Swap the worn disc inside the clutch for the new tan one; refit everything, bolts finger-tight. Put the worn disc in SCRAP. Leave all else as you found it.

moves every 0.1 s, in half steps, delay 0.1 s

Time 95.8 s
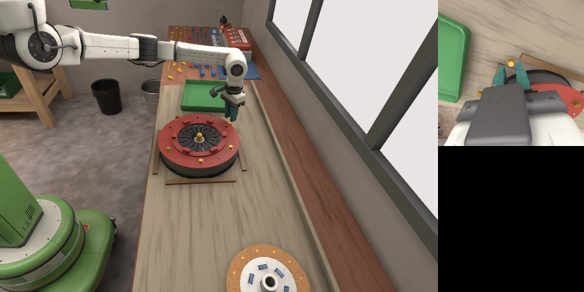C542 R520650462500600500548500412024e438583468

R499452490500606500500e502464512
R499460477500608500500e504470507
R499470462500608500500e505478503
R497478447500608500500e508484501
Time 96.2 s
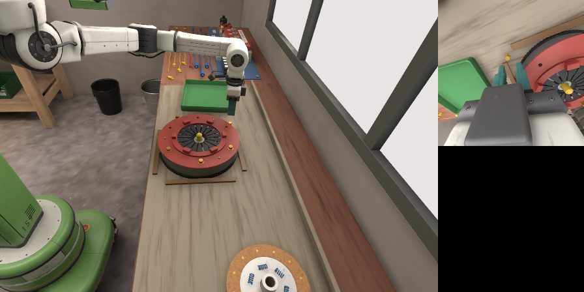C542 R520641457501600500473500404024e438577470

R497490432500608500500e510492497
R497498422500608500500e515496493
R497500419500608500500e522492489
R497500419501608502500
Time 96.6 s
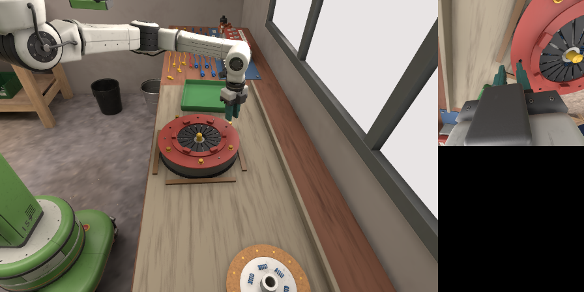C542 R519640440500600500409500459024e441575469

R497500419500608500500
R497502419500608500500
R498500420500606500500e529494481
R498500423500606500500e533486480
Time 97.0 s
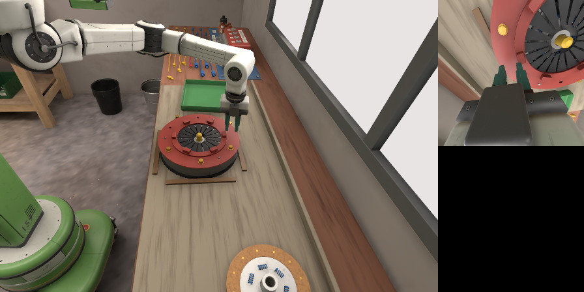C542 R519641425500600500403500526024e447574465

R497502432500608500500e529490481
R498506444498608501500e524494482
R499508459498608501500e521492485
R498512473500598500500
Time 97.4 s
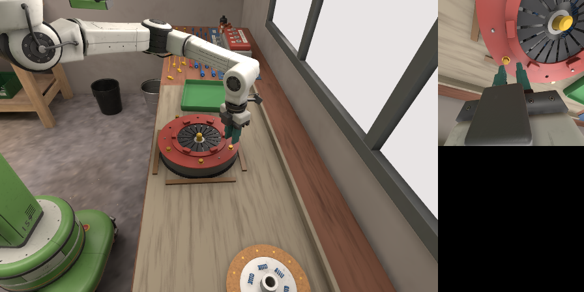C542 R519642413500600500458500591024e452572462

R498516486500580500500
R499518493500554500500
R500518497500526500500
R500514500
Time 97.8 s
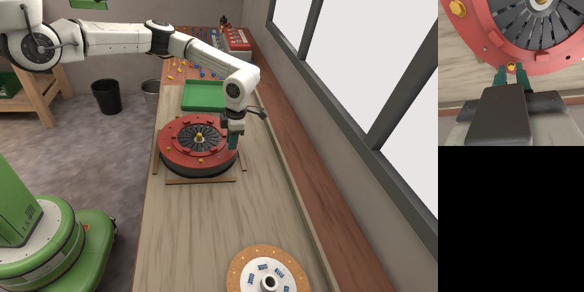C542 R518645411500600500489500599024e453573460

hold
hold
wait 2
R498500501
R498500501500500500484
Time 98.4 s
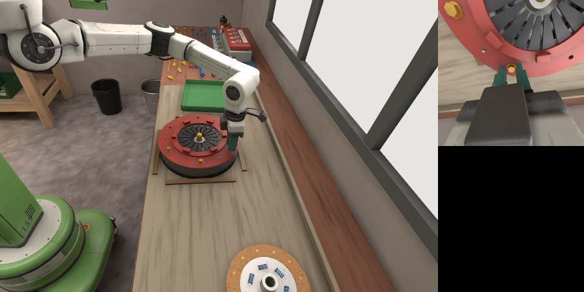C542 R518646411500600500489500599024e453574460

hold
hold
hold
hold
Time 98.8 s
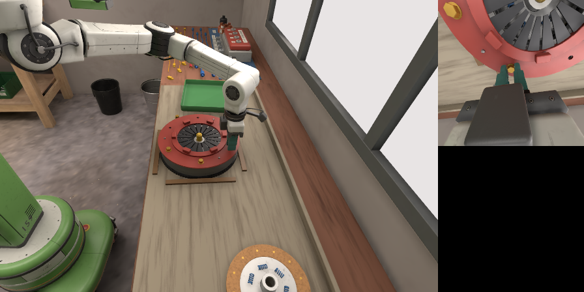C542 R518646411500600500489500599013e453574460

hold
R500498500500494500500
R500498500500456500500
R500498500500412500500e496508501
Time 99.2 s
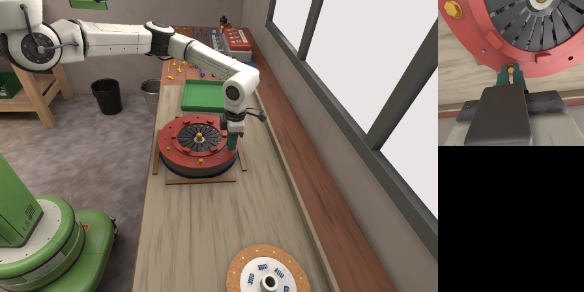C542 R518646412500600500478500597013e453575460

R500498500500388500500
R500498500500386500500e497510500
R500498500500386500500
R500498500500386500500
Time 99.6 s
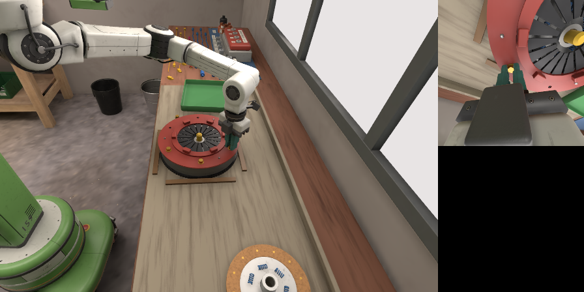C542 R518646412500600500409500542013e452577460

R500498500500384500500e496514498
R500498500500384500500
R500498500500384500500
R500498500502386499500
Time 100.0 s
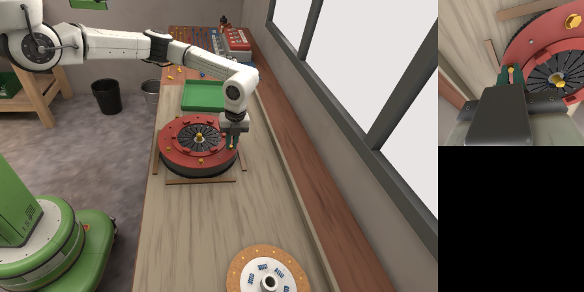C542 R518646412500600500404500471013e451581460

R502498499502386499500e496518495
R502498499500386500500
R502498499499386498500
R502498499499384498500e493522495
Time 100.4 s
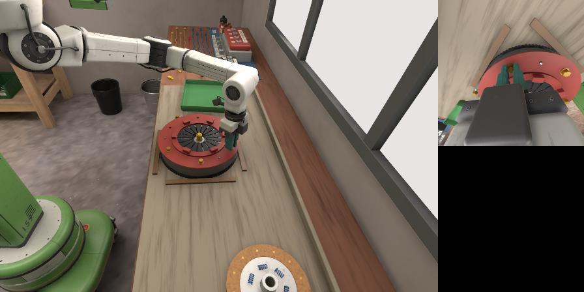C542 R518646412500600500456500410013e450586458

R502498499499384498500
R502498499500386500500
R502498499500386500500e495524491
R500498500500386500500
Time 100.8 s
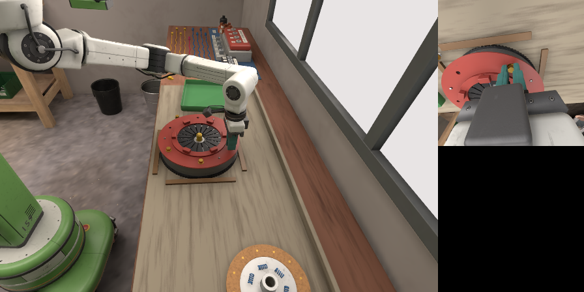C542 R518646411499600500537500407013e449591457

R501498502500386497500
R501498502502386499500e494526490
R501498502500384500500
R500498500500384500500e494526487
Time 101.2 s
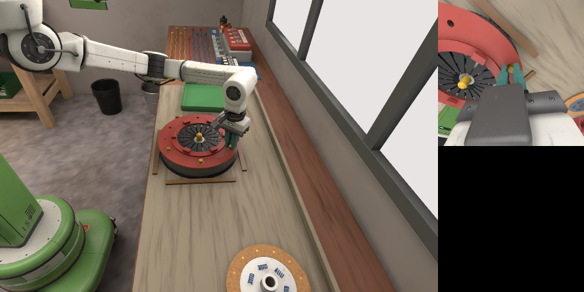C542 R518646411500600500593500464013e448597454

R500498500500386500500
R500498500500386500500
R500498500500386500500e494530484
R500498500502392499510
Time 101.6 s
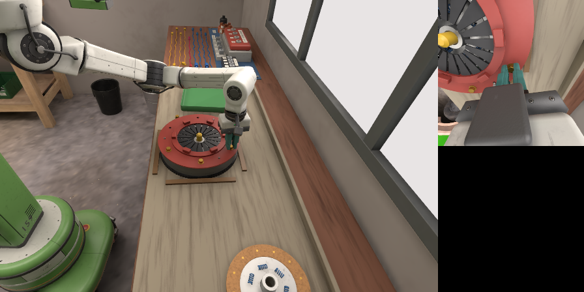C542 R518646411500600500585500552013e447603450

R500498500502430499500
hold
hold
hold
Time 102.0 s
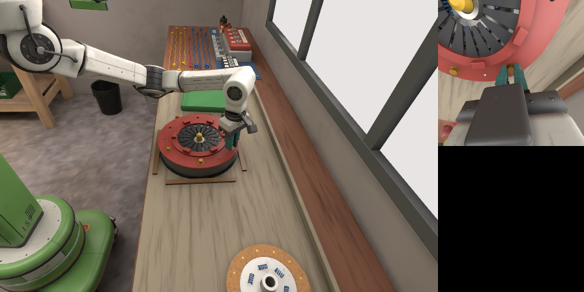C542 R518646412500600500572500569023e447606449

hold
R500500500500508500500
R500500500500544500500e502484512
R500500500500584500500
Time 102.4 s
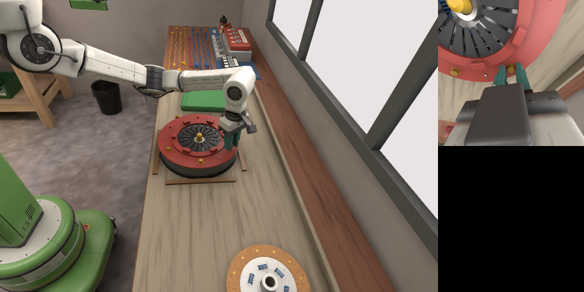C542 R518646411500600500585499553023e447605450

R498498501500606500500
R500500500498612501500e504468520
R500500500498612501500
R500500500500612500500
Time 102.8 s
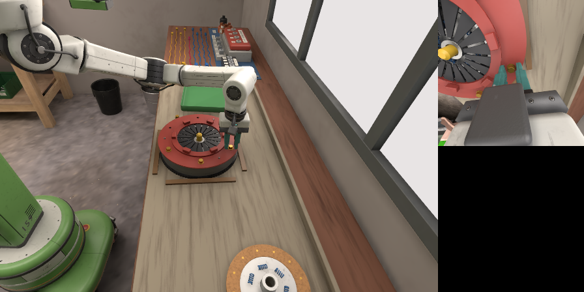C542 R518646412500600500599500486023e448598453

R499498498500612500500e506470516
R499498498500612500500
R500498500500612500500
R500500500500612500500e505472512
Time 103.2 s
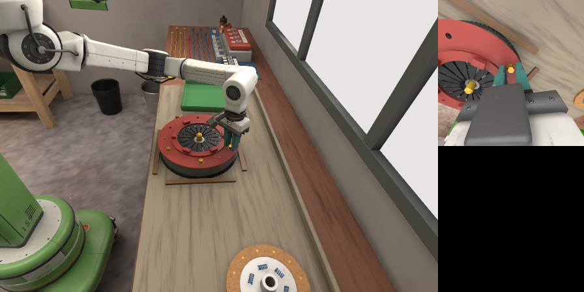C542 R518646411500600500558500418023e449593456

R500500500500612500500
R498498501500610500500
R500500500500610500500e505474509
R500498500500612500500
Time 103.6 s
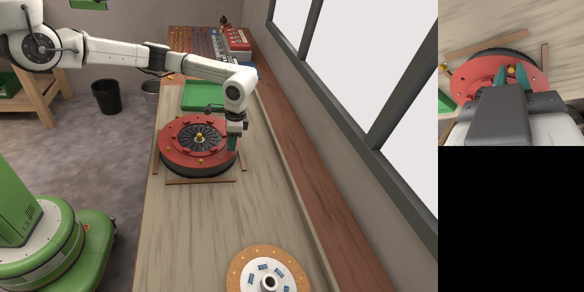C542 R518646412500600500472500404023e450587458

R500500500500612500500
R499500498500612500500e505476506
R500498500500612500500
R500498500500612500500
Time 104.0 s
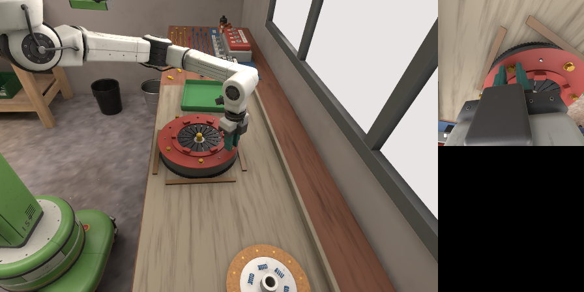C542 R518646411500600500416500445023e451582459

R500500500500612500500e504480505
R500500500500612500500
R500498500500612500500
R500498500500612500500e503482503
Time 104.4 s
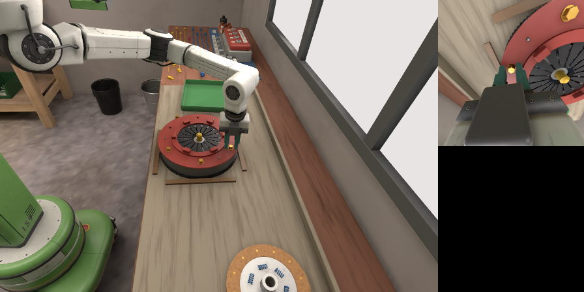C542 R518646411500600500403500523023e452579460

R498498501500612500500
R500500500500612500500
R500500500500612500500e504484502
R500498500500604500500
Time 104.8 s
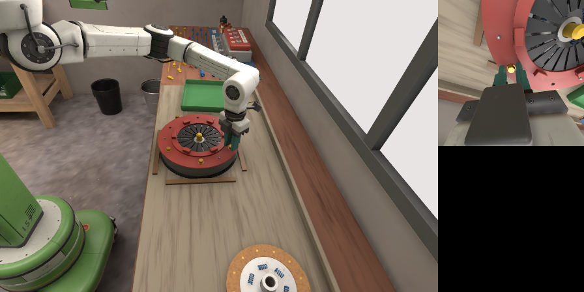C542 R518646412500600500449500586023e453575460

R499498498500566500500
R499500498500526500500
R500500500
hold
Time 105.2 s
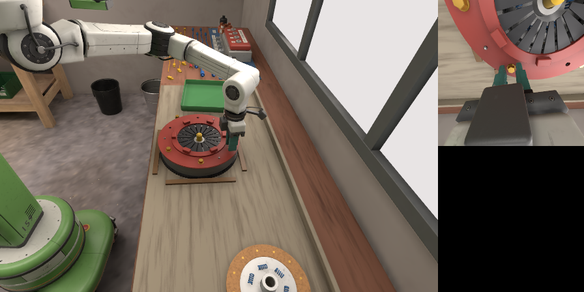C542 R518646412500600500476500597023e453574460

hold
R500498500500500500485
hold
hold
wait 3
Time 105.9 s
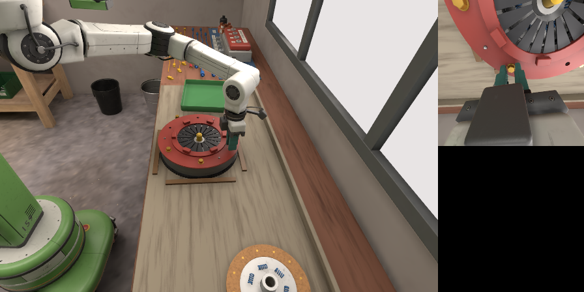C542 R518646412500600500476500597014e453574460

hold
hold
R499500498500476500500
R499500498499432498500e497502503
R499500498499400498500
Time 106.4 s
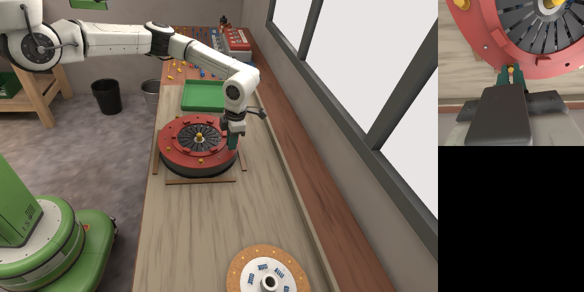C542 R518646412500600500464500593013e453575461

R500500500500390500500
R500500500500388500500
R499500498500388500500e496514498
R499500498500388500500
